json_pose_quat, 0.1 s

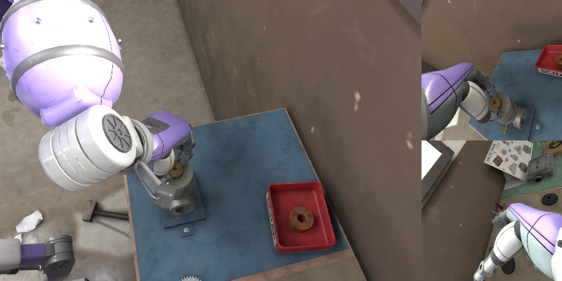R 468 -353 270, 88 37 -29, 26 -90 -36, 96, tips 15 -12 123, 21 106 124, 4 106 125, -13 107 122. L 492 -12 130, 1 0 -100, -69 -72 -1, 23, tips 15 -24 124, 24 -63 125, 7 -61 126, -10 -40 66. Camera 470 -281 611, 16 52 -84, 96 -28 1
{"right": {"position": [0.468, -0.353, 0.270], "rotation": [0.229, -0.804, -0.004, -0.549], "gripper": 0.096, "thumb": [0.015, -0.012, 0.123], "index": [0.021, 0.106, 0.124], "middle": [0.004, 0.106, 0.125], "ring": [-0.013, 0.107, 0.122]}, "left": {"position": [0.492, -0.012, 0.130], "rotation": [0.002, -0.928, 0.373, -0.002], "gripper": 0.023, "thumb": [0.015, -0.024, 0.124], "index": [0.024, -0.063, 0.125], "middle": [0.007, -0.061, 0.126], "ring": [-0.010, -0.040, 0.066]}}

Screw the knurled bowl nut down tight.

{"right": {"position": [0.467, -0.353, 0.270]}, "left": {"position": [0.490, -0.012, 0.130], "rotation": [0.002, -0.837, 0.546, -0.003], "gripper": 0.006, "thumb": [0.016, -0.033, 0.123], "index": [0.024, -0.061, 0.124], "middle": [0.006, -0.058, 0.124], "ring": [-0.010, -0.040, 0.064]}}
